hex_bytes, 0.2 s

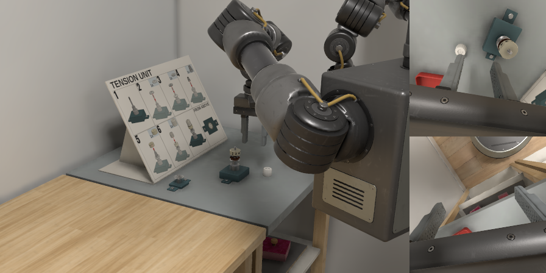R 346 447 1336, 14 99 -2, -73 9 -67, 110. L 139 530 1495, 0 100 0, -92 -1 39, 43. Camera 637, 0 33 94, 100 -1 0

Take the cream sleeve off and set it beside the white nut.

8008008008008008000008C395178C7FD7FA8389CF
